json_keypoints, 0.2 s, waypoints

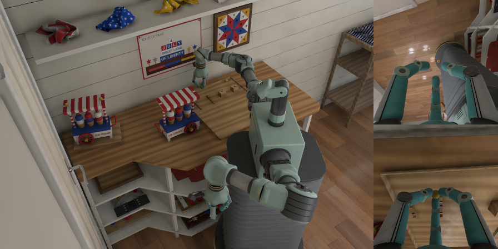R 313 -733 68, 1 0 -100, -100 7 -1, 13, tips 0 -15 146, 13 7 146, -12 7 146. L 304 335 279, 0 0 -100, 69 -73 0, 30, tips 0 23 147, 20 -11 146, -20 -12 147. Base. Camera 374 1053 1395, 2 -73 -68, -100 1 -4
{"right": {"points": [311.9, -732.8, 187.5, 329.4, -734.4, 67.7, 296.5, -732.1, 67.4], "thumb": [0.0, -14.8, 145.9], "index": [12.9, 7.3, 146.2], "middle": [-12.2, 6.8, 146.0]}, "left": {"points": [303.7, 334.9, 398.6, 320.7, 317.1, 278.5, 286.4, 353.4, 278.7], "thumb": [0.0, 22.8, 146.7], "index": [19.9, -11.0, 146.5], "middle": [-20.2, -11.9, 146.9]}, "base": [0.0, 0.0, 0.000]}

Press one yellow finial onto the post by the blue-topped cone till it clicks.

{"right": {"points": [305.5, -693.7, 246.9, 319.7, -694.7, 127.3, 299.6, -692.8, 126.6], "thumb": [0.0, -6.8, 142.4], "index": [2.6, 1.0, 140.9], "middle": [-2.2, 0.8, 141.0]}, "left": {"points": [303.6, 335.3, 398.5, 320.8, 317.2, 278.5, 286.3, 353.6, 278.6], "thumb": [0.0, 22.6, 146.8], "index": [19.5, -10.9, 146.5], "middle": [-19.5, -11.8, 146.9]}}
